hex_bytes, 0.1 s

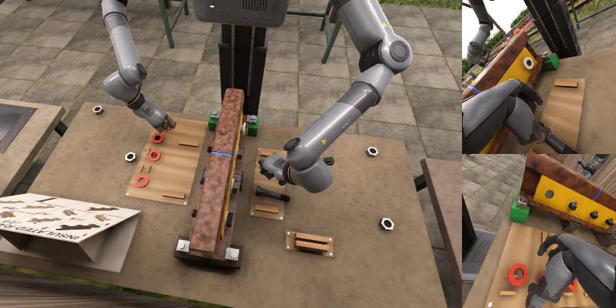R -273 738 580, -4 98 20, 84 14 -52, 38, tips 17 9 114, 27 83 115, 6 44 75, -13 40 67. L 143 701 337, 0 100 0, 64 0 -77, 47, tips 17 -15 123, 26 -79 125, 6 -79 124, -13 -40 67. Base. Camera 795, 0 86 51, 100 0 0

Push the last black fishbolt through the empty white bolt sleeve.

81B7DB83180D7F57E29B38008008008008008008008008008008008007BB81483F7FF80B9E6833800800800800800800800800800800800800800800800
